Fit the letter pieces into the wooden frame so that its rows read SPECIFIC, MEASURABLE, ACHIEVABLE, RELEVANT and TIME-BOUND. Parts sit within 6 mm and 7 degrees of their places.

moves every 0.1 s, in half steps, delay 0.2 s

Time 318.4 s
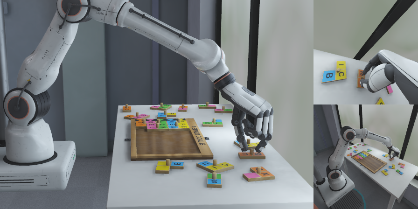C512 R568604577499600500593501464006t521547677i525586678m506562606r486557594l470556585e441502604

Rt500505500i501494500
Rt500505500i501495500
Rt500501499i499500499
Rt500504498i499497498m501500498r500500498l500500499
R500496500t501506497i499495497m502499495r500500496l501500496
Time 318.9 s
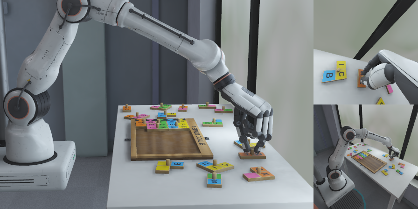C512 R568604577499600500593501464000t521553677i527582679m505562605r486557594l470556585e441502604

R500486500m502499495r500500496
R498474500m502500495r500500496l501501496
R496458502t501505499i499495499m501500496r500500496l501501496
R492448504500498500500m501500496r500500496
R478448516500488500500m501500496r500501496l500501497
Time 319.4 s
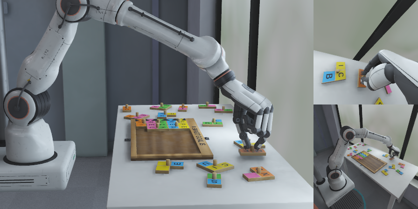C512 R568601577499600500593501464000t521554676i525582678m508562600r486557589l470556580e440502604

R460458528500478500500m501500496r500501496l500501497
R440476542500468500500i500495498m501500496l500501497
R422490556500458500500m500501496r499501497l500501498
R412498564500452500500
R408500566502448502500t500506498r499502499
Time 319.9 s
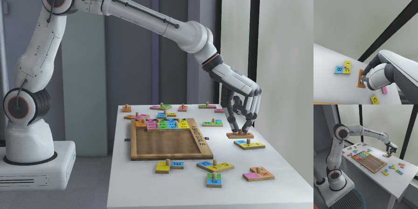C512 R558591584500600499599500483000t521553676i524581678m509562594r486558583l470558575e429497606

R404500568502446502500
R404500570504446502500
R404500572504446502500
R406500570504446504500
R402500572502446504500
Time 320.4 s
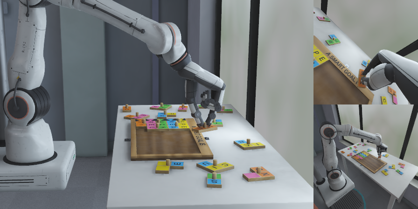C512 R533591603501600498595500531000t520554676i523582678m509563592r485560582l469558574e409491610

R400500572502446504500
R402502572504444504500
R402502570504444504500
R406502568502448506500
R408504566502450506500
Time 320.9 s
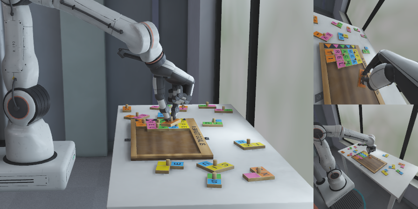C512 R507591622502600499568500573000t520554676i523582678m509563592r485560582l469558574e394490613

R422510556502456504500t499505499r500501499
R440516544502466504500
R460522530502478506500
R478524514502488504500
R492522504502494504500
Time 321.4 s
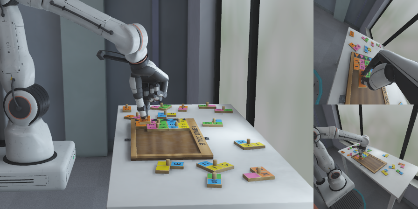C512 R487593637501600499535501594000t519554676i523582678m509563592r485560582l469559574e384491614

R498518500
R500514500502500502500
hold
hold
R500500498
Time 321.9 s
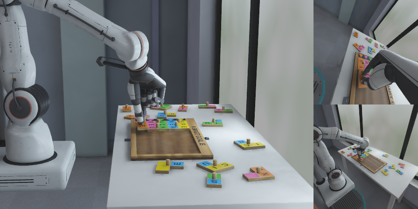C512 R485598638499600500531500595000t519554676i523582678m509563592r485560582l469559574e387491614

hold
R498500500
hold
R498500500496506502500
R498500498490514506500
R498502498
R498504498
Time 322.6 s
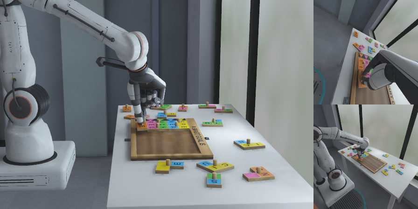C512 R485599638498600499533502594000t518554676i523581678m509563592r485560582l469559574e386491614

R498508500500502500500
R500508500
R500504502
R502502502
R502502502
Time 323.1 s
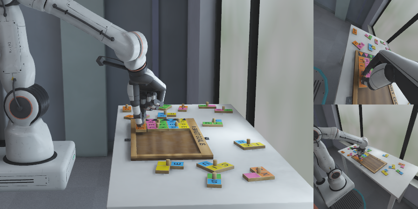C512 R485600638496600495538506592000t518554676i523582678m509563592r485560582l469559574e386491613

R500504500
R498506500
R498506500
R498504500
R498502500
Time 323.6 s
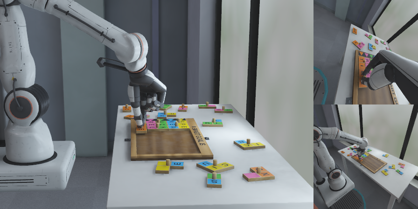C512 R485601638496600495538506592000t518554676i523582678m509563592r485560582l469559574e387491613

hold
R500500498
hold
hold
hold
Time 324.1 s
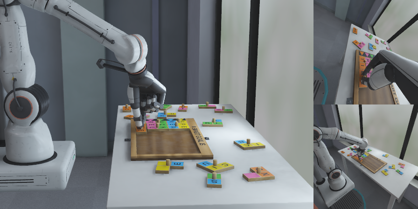C512 R485602639496600495538506592000t518554676i523581678m509563592r485560582l469559574e387491613

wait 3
R500500498
hold
hold
Rt501504499i500496499
Rt500502500i500498500
Rt500499500i500501500
Rt500499500i500501500
R500500500t500498500i500502500
Rt500497500i500503500
Rt500496500i499504500
Rt501495500m500500503r500499502l500499502
Rt502496500i499501500m500499507r500497505l501497504
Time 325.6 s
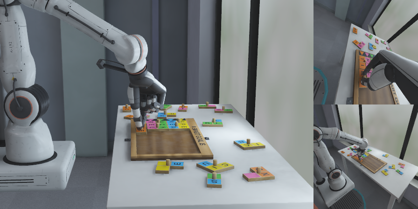C512 R485602638496600495538506592002t518551677i523584678m509563592r485560582l469559574e387491613

Ri499501500m500500506r500497505l500499504
Rt502499500m500500503r501496505
R500490498m500500503r500498504l501500502
R500480498m500500503r500500503l501500503
R498466500m500500503r500500503
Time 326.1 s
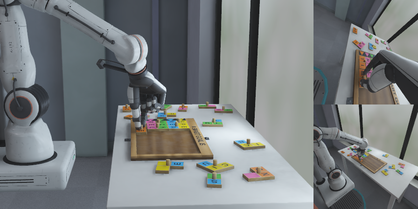C512 R485602638496600495538506592008t520546677i522587678m509562598r486556588l469557579e387490613

R498460504m500500503r500500503l500500502
R500460516500506500500m500500503r500500503l500500502
R500464532500514500500m500500503r500501502l500500502
R496478560502524500500m500500503l500500502
R494492582502532498500r500501501l501499501
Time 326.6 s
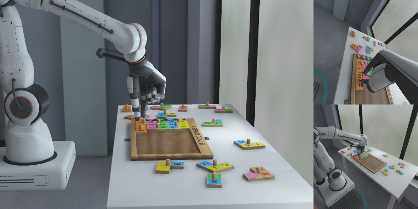C512 R485593641496600495541506591008t521546677i522587678m509562602r486556593l469557582e382491613

R492498586502534496500l501499501
R492498580504534496500
R492500574504532496500
R492500566504528496500
R492498562504526496500
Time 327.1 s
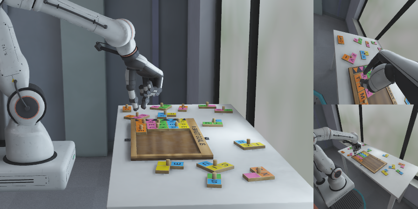C512 R484591662496600497566505575008t521546677i522587678m509562605r486557594l470556584e374493607

R492498560502524496500
R492500558502522498500
R492502556502524498500
R492504554502524498500
R492508552502522498500
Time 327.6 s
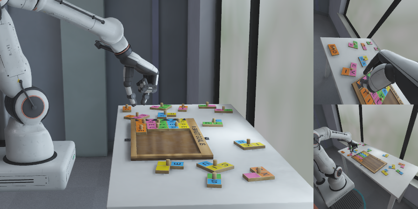C512 R482591678498600498582503558008t521546677i522587678m509562605r486557594l470556584e378493601

R492516550502520498500
R492522540502516498500
R496522524502510498500
R498516508502506498500
R498512500
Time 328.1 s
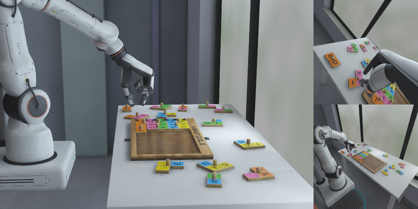C512 R480595691499600498591501542008t521546677i522587678m509562605r486557594l470556584e387491603

hold
R500502498
hold
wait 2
R500506498
R500514498
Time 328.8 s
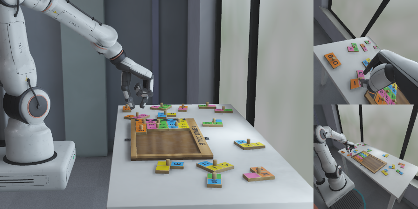C512 R480598692500600499591500541008t521546677i522587678m509562605r486557594l470556584e388491604

R500522496502500502500
R500524498
R500520498
R500512498t500503500i500498500
R500504498t500505500i500495500
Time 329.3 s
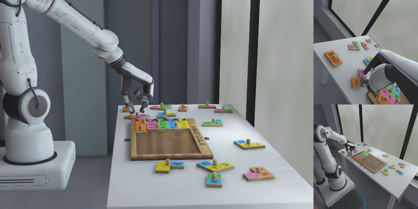C512 R480603692499600500591501541008t521546677i522587678m509562605r486557594l470556584e390491605

hold
Rt500505500i500495500
Rt500504500i500495500
Rt500505500i500495500
Rt500502499i500498499
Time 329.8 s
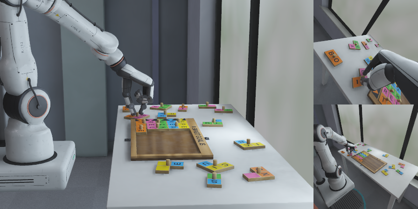C512 R480604692499600500591501541000t521552677i522582678m509562605r486557594l470556584e390490606

R500500498t501506498i501495498m500500497r500501497l500500498
R500498498i501494497m500500495r500500496l501500496
R500488498t501507498i501493498r500500496
R500476498m500500495r500500496l501501496
R500462496m500500496r500500496l501501496
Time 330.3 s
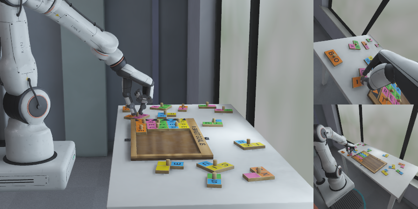C512 R480604692499600500591501541000t521553677i523581678m509562601r486557591l470556582e390490606

R500452492500498500500m500500496r500500496
R504452478500494500500m500500496r500501496l500501497
R510460460500490500500m500500496r499501496l500501497
R514476444500484500500
R516490434500482500500m500501497r499502498l500501498
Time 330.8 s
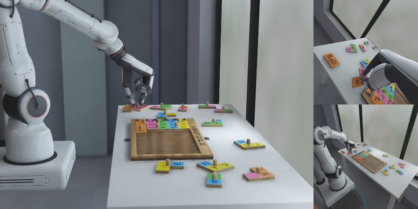C512 R481593689500600500590500543000t521553677i523580678m509562595r486557585l470557576e386491602

R518498428498482500500
R516498430498482500500
R516500430500482500500r500502499
R516500430500480500500
R516500426498480500500
